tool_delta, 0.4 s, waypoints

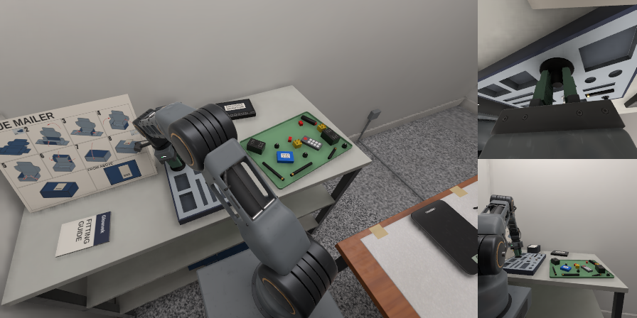R -233 616 502, 21 98 2, -13 0 99, 20. Base. Head -21 50. Camera 672, 0 77 64, 100 0 0

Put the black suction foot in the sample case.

R500500502500500500533 B500500500
